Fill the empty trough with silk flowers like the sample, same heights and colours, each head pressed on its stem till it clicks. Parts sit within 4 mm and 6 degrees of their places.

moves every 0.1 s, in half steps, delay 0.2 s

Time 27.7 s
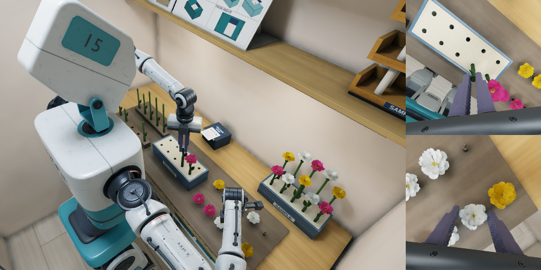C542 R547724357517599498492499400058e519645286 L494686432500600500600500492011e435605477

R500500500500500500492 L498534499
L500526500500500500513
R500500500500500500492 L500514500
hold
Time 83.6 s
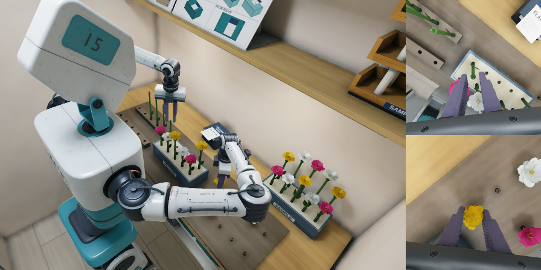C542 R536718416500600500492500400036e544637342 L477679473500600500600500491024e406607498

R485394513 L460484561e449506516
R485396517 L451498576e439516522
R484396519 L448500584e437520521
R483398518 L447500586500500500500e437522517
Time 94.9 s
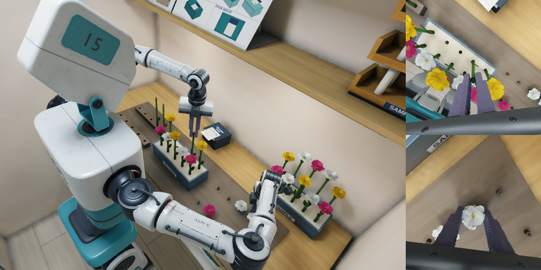C542 R569725376500600500491500400041e537641311 L504673441500600500600500491012e436602473

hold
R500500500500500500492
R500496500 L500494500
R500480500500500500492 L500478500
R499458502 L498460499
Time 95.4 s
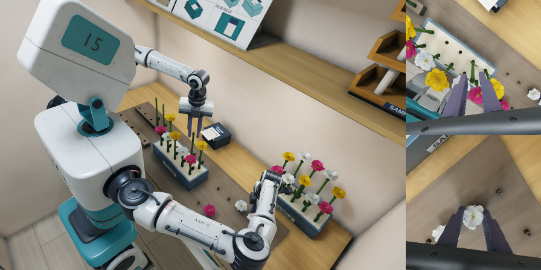C542 R569725376500600500491500400037e537641311 L504673441500600500600500491024e436602473

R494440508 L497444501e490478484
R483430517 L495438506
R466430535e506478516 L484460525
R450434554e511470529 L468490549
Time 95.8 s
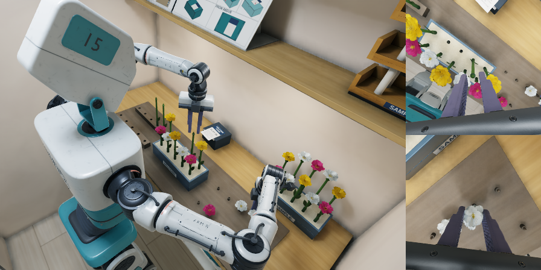C542 R569717377500600500491500400035e536640310 L504664441500600500600500491024e435599472

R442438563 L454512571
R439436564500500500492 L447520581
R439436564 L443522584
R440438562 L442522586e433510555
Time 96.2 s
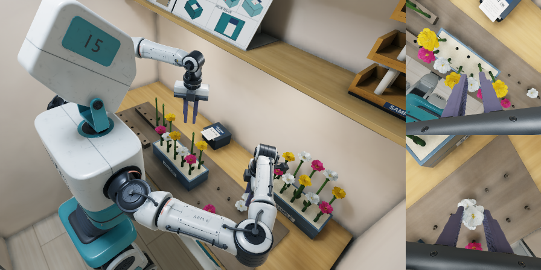C542 R559702388500600500491500400039e538634315 L497660451500600500600500491024e427597478

R442438563 L444522587e431510547
R441438565 L442522586e434516542
R440438562500500500492 L442522586e435522540
R439438564 L445520585e437524535
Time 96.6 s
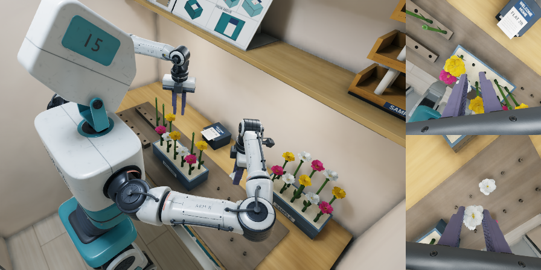C542 R546687402500600500491500400036e541628327 L485665470500600500600500491024e412600491

R440440567 L446520583e438524529
R438444566 L448520579e442524524
R436448567 L458516562e455518516
R434452571 L472512542
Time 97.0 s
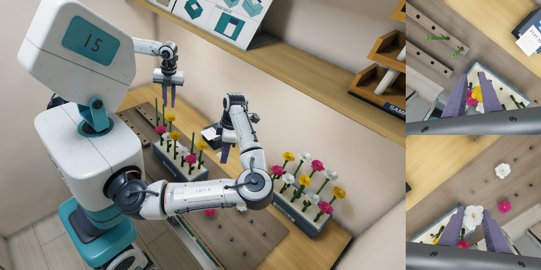C542 R534675414501600500491500400036e540619343 L474669487500600500600500491024e398605499

R434458571 L486506520
R437464568 L497502507
R450476554
R465484537e479482536
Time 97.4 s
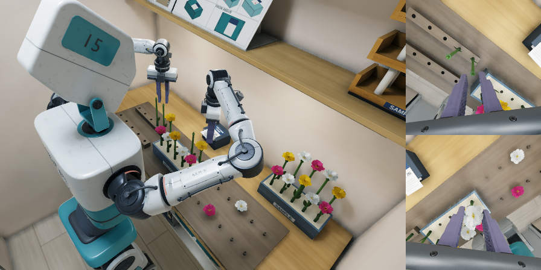C542 R518663432501600499491499400035e535611361 L466673499500600500600500491024e390609502

R483492518
hold
hold
hold
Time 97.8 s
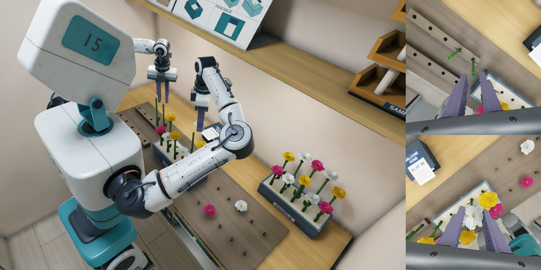C542 R509659440501600500491500400035e530607370 L465673499500600500600500491024e391608502

R477510502 L500516500
R458520505 L502532501
R470522504 L500538500
R490520502 L500532500500500500492
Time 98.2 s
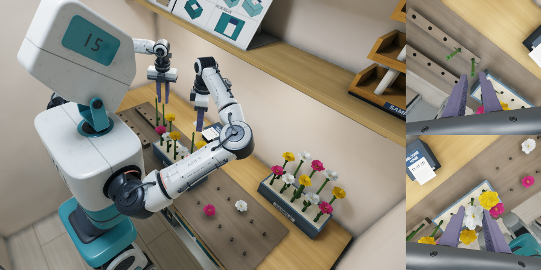C542 R508660441500600500491500400035e530607371 L466674499500600500600500491024e391609502

R500518500499500502492 L500520500
R501516498499500502492
R501518498502500501492 L500502500500500500494
R503518499502500501500
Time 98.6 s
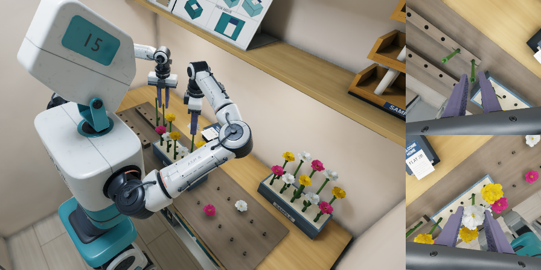C542 R504664441500600500491500400041e530609372 L466681499500600500600500491015e391612503

R503516499500500500492 L503500499500500500496
R500518500
R500518500 L500500500500500500496
R503516499
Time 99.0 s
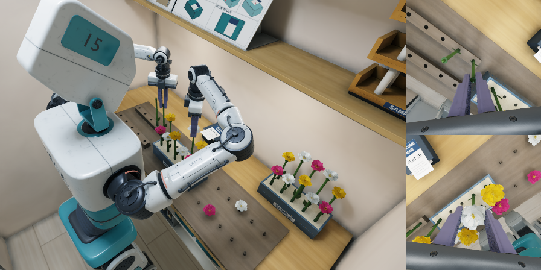C542 R504667441500600501491501400044e531610371 L466681499500600500600500491011e391612503

R503508499
R503498499
R503484499
R500472500
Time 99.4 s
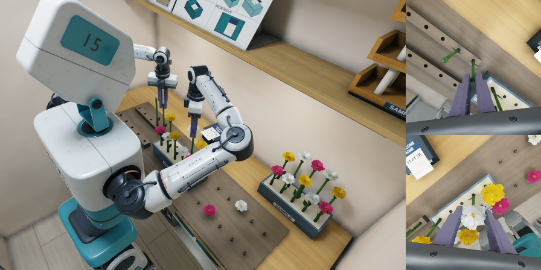C542 R504667441500600501491501400045e531610371 L466681499500600500600500491011e391612503

R500480500
R500494500498500499500
hold
hold
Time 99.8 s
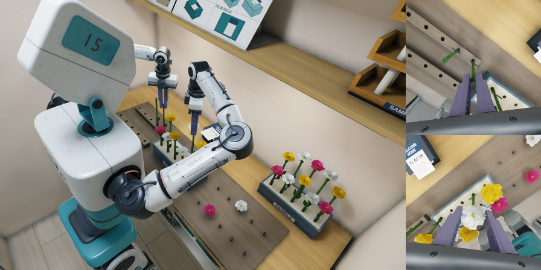C542 R504663441500600500492500400045e531609372 L466681499500600500600500491011e391612503

R501512498 L500492500
R501524498e502502496 L500484500
R501520498e501502498 L502474501
R500510500500500500513 L500464500
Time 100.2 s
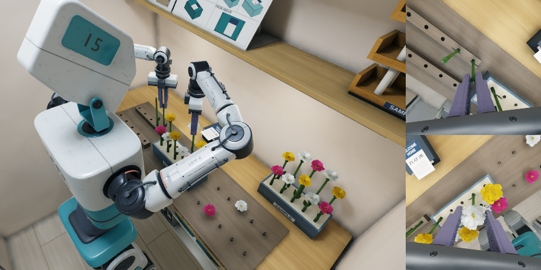C542 R504664441500600500492500400045e531609372 L466680499500600500600500491011e391612503

L500454500
L500448500
L504446497e504474486
R500496500 L508452493
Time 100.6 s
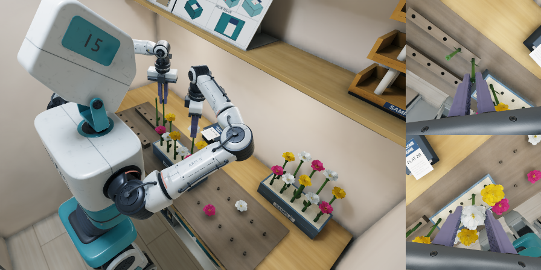C542 R504667441499600500491500400045e531610371 L466673499500600500600500491011e391609502

R501480498 L514460484
R500460500 L523472480
R500442500 L531484471
R502434496 L538492465
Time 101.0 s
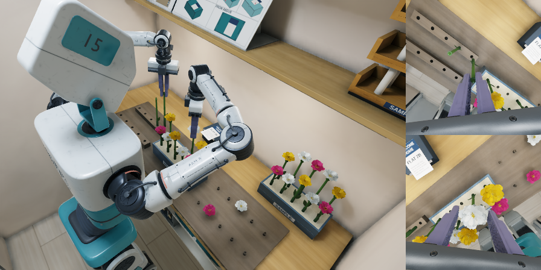C542 R504665441500600500491500400058e531609371 L468662497500600500600500491011e393604499

R508456477 L542498462
R517488455 L543500460
R526512430e527506433 L543500460e538490480
R530528417 L543500460e539488478
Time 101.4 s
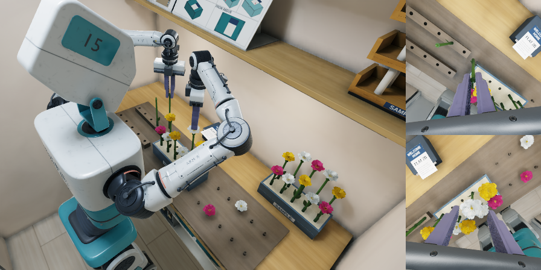C542 R505653439500600500491500400058e529605370 L475660490499600500600501491011e402602496

R531544415 L537500462
R529558419 L533500462499500497500
R525568428 L530500459
R523576436 L526500455
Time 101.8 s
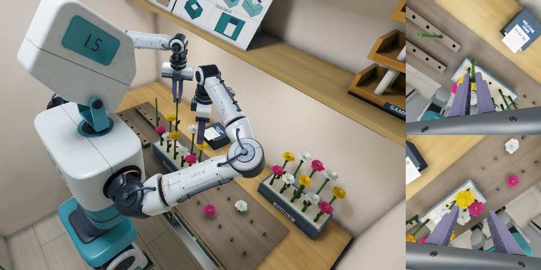C542 R511659422500600501491501400058e536609353 L484659481499600500600501491011e411600491

R522582439498500499500 L521500450
R520584443 L518500447
R519584445 L515502445
R519584445 L512506446
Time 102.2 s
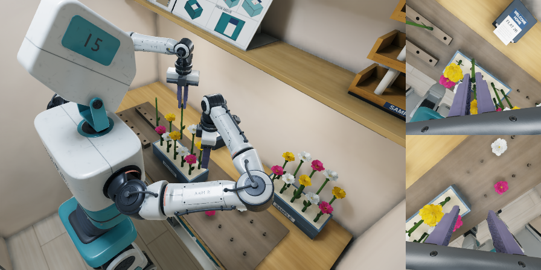C542 R516676407500600501491501400058e540620336 L490660471500600500600500491011e417599488

R519586445e492540437 L511506452e519490478
R520586448 L509506462
R519582449 L506506474
R518578451 L504504482
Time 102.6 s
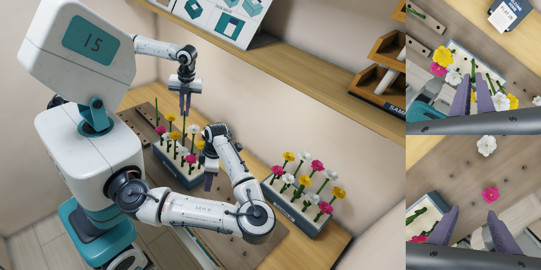C542 R520695395500600500491500400058e540630322 L493661460500600500600500491011e422598483

R514562460 L502502492
R508542473 L501502498
R504520486
hold
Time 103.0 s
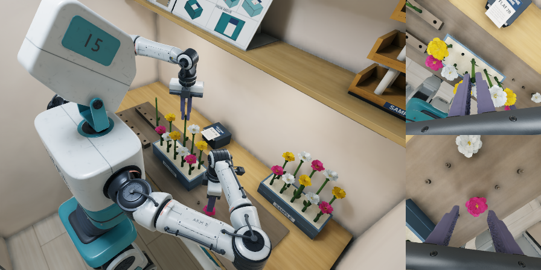C542 R524712384500600500491500400058e536638310 L494661455501600500600499491011e423597482

R500500500
hold
R502502501 L499500497
R501518503 L500500487
R498534504 L502502477
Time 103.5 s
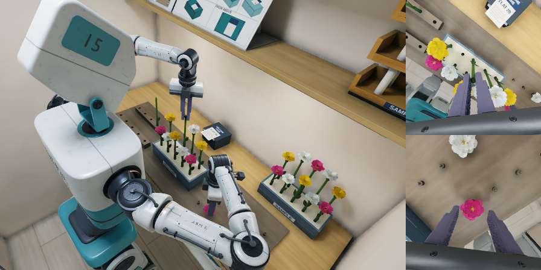C542 R525715382500600500492500400058e535639308 L494662456501600500600499491011e423597482

R499542502 L502506481
R500542500500500500492 L501508494
R499530502 L500514500
R499512502 L500520500
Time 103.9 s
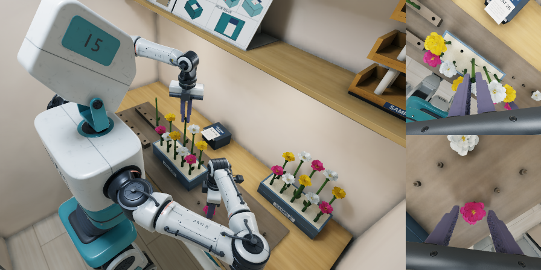C542 R525721383500600500491500400058e536641310 L494662452500600500600500491011e424597480

R502502501 L501530498
R501500498500500500492 L502538496
R500500500 L503534499
R500500500500500500492 L500526500500500500513
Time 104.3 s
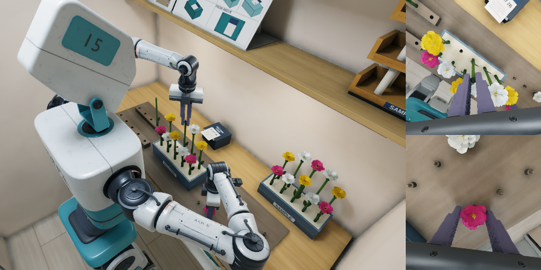C542 R525725383500600500492500400050e537642311 L494667452500600500600500491011e425599481

L500514500
hold
R500500500500500500492
hold
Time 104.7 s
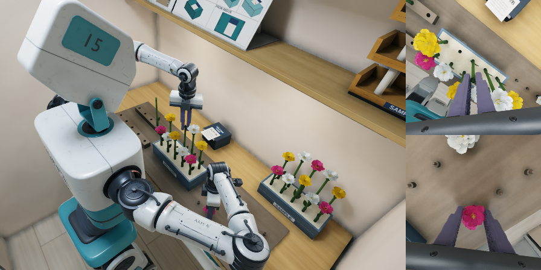C542 R525725383500600500491500400042e537642310 L495672451501600500600499491011e426601482

hold
R500500500500500500492
L500498500
R500498500500500500492 L500494500
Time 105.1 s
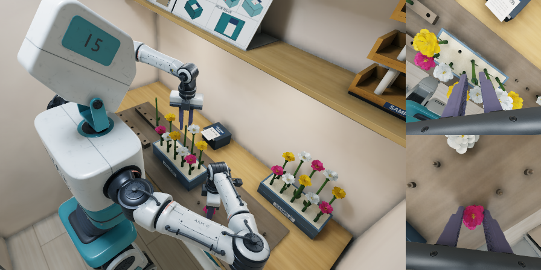C542 R525725383500600500491500400038e536642310 L495673451501600500600499491024e426601483

R500480500 L500476500
R498458504e498482499 L500456500
R494434517e505476513 L499438502
R487418532e512470532 L496434505
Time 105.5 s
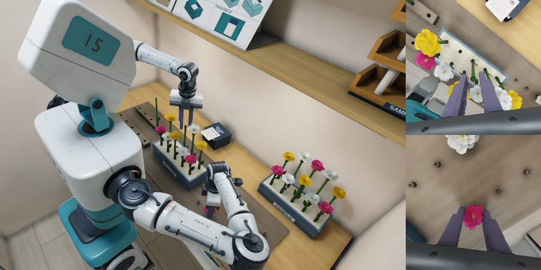C542 R525723383500600500491500400036e536642310 L495670451501600500600499491024e426600482

R484412543e516462547 L485458522
R483412551 L471490544e467494520
R480412557 L455510567
R478412556 L446520583
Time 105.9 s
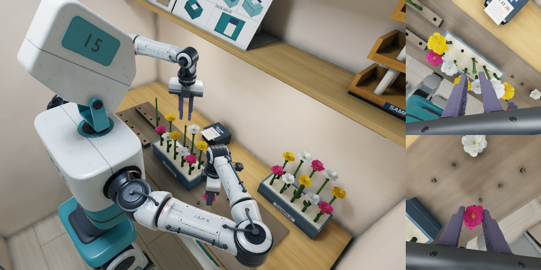C542 R522706389500600500491500400035e538635316 L493658453501600500600499491024e423596481

R479412554 L441524589
R481412555 L440524591e431520543
R480414557 L441524589501500503500e432520537
R478416556 L441524589e434524533
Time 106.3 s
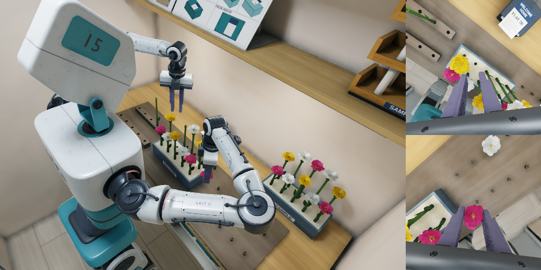C542 R518686401500600500491500400035e541625330 L482662471501600499600499491024e409599491

R478418561 L441524589e435528529
R476422566 L441524589e435530525
R472432573 L441524589e440528520
R472444580 L443522584
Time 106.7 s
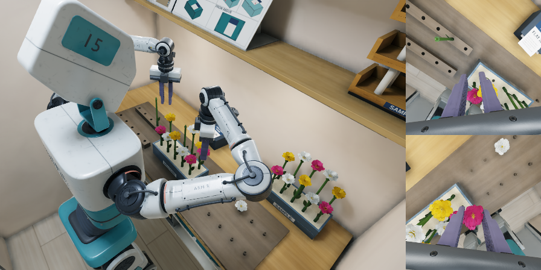C542 R513667414500600499491499400035e538614345 L469667491500600500600500491024e394605499

R469462589 L455516567
R465480594 L469512547
R466492592e457486583 L485506524
R471498586e456490570
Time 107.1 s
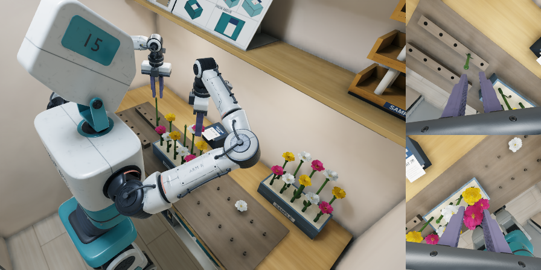C542 R507654432500600499491499400035e532606364 L457672508500600499600500491024e382611503

R481512560
R490524531
R499518513
R501508503
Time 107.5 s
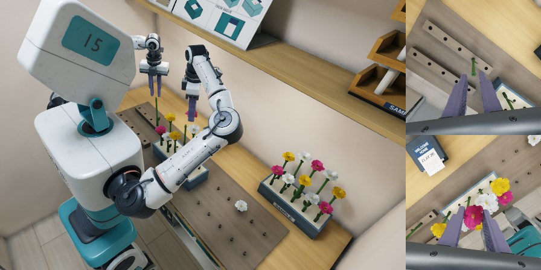C542 R500654450500600499491499400035e523604381 L455673511500600500600500491024e381612503

R500502500 L500500500
hold
R497502501 L500504500
R480520504 L502518501
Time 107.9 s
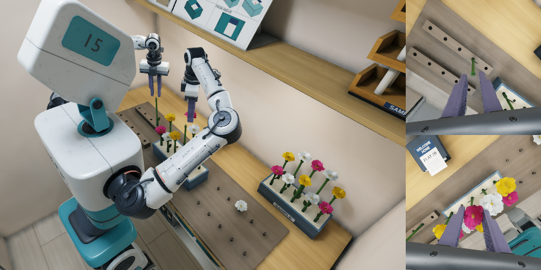C542 R500657451500600500491500400035e523605382 L455673511500600500600500491024e381612503

R466536506 L501532503
R475532506 L499536502
R490522502 L500532500500500500492
R500518500 L501520498
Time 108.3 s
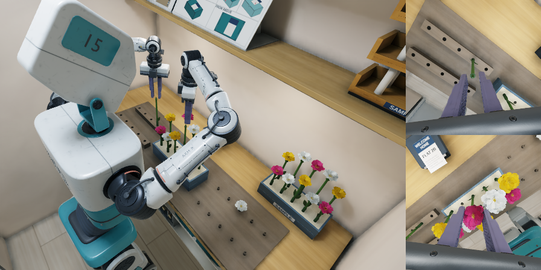C542 R497660452500600500491500400036e522607383 L455675511500600500600500491024e381614504

R503516499502500501492
R501516498500500500492 L500502500
R498518495
R497518496500500500492 L499500502500500500494
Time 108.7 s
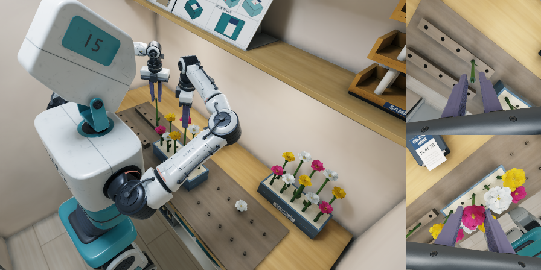C542 R495665452500600500491500400042e523608384 L455681511500600500600500491024e381615505

R501516498
R502518501 L500500500500500500496
R502516501
R502510501 L502500501500500500496
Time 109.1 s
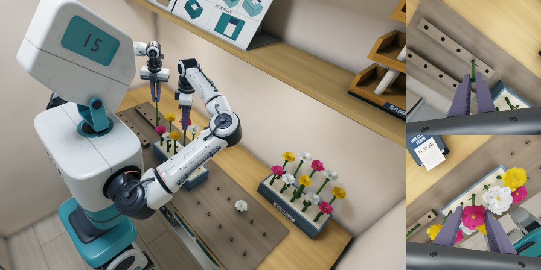C542 R495667452500600501491501400045e524609383 L455681511500600500600500491011e381615505

R503500499
R503486499
R501472498
R498478499
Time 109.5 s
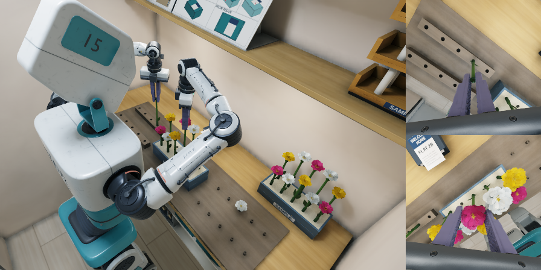C542 R495667452500600500491500400045e524609383 L455681511500600500600500491011e380615505

hold
hold
hold
R501512498 L500492500
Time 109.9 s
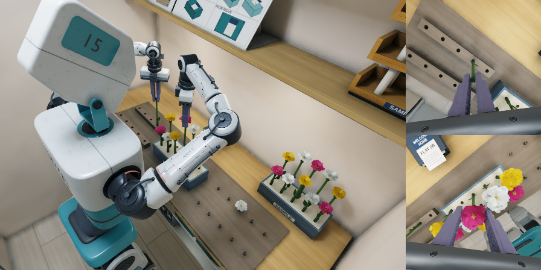C542 R495663452500600500491500400045e523608383 L455681511500600500600500491011e380615505

R501524498e504504497 L500482500
R500520500 L500470500e501484494
R500510500500500500513 L500460500e502478492
L500448500
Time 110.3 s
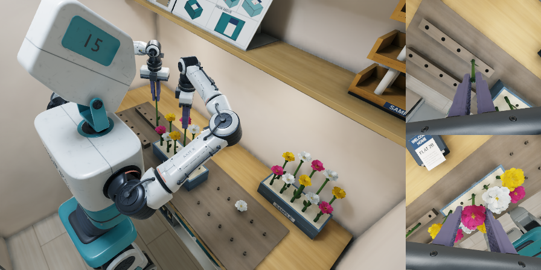C542 R495666452500600500491500400045e524609383 L455679511500600500600500491011e380615504

L501442498
L505444494
R500496500 L512452488
R500478500 L522466477
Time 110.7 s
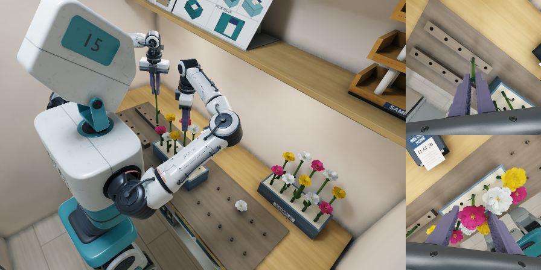C542 R495667452500600500491500400058e524609383 L455668511500600500600500491011e381610503

R500456500 L530478468
R503438499 L536490461
R508432493 L541498455e535482487
R524458476 L544500454
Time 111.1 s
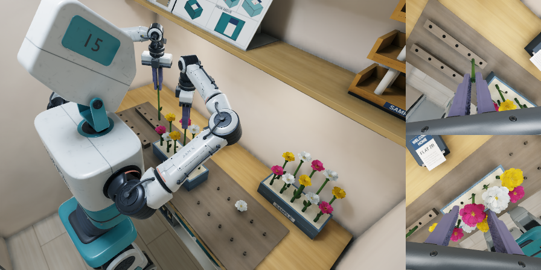C542 R495662452500600500491500400058e523607383 L460660507500600500600500491011e386606501

R545490455 L545498455
R565510437 L546500453
R575522429e547516423 L545500455
R574532426e544522419 L545500455
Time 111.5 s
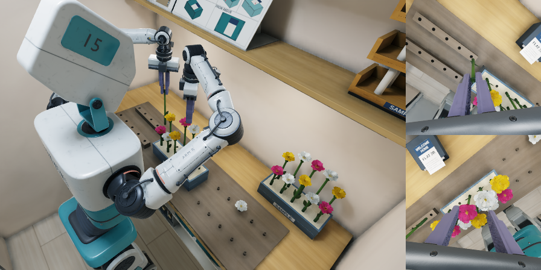C542 R500653446500600500491500400058e525604377 L469659497500600500600500491011e395603498

R571538427e540530419 L545500455499500497500
R568554435e535538426 L544500459
R563568441e529542432 L541500460
R558574443 L541500460
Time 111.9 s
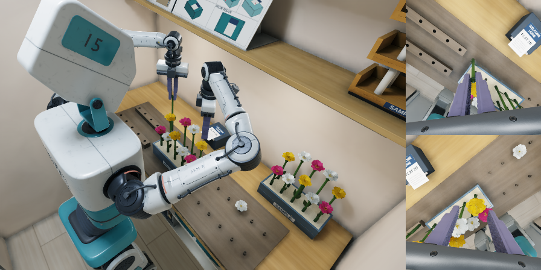C542 R517660430500600501491501400058e535610359 L479659487500600500600500491011e405601494

R558576443 L537502458
R557576445 L527502455
R557576445 L517502455
R557574445 L502504459
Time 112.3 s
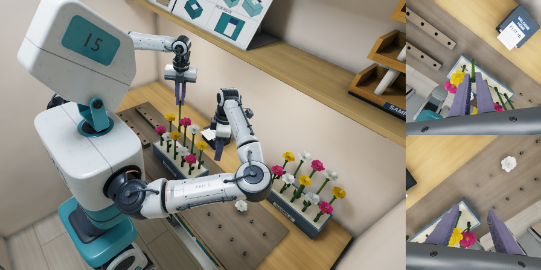C542 R530676417500600501491501400058e541620343 L488660477500600500600500491011e414600490

R555576444 L488506464e497490492
R554576446e494532446 L485508475e491490496
R557576445 L487506485
R556574447 L493502492
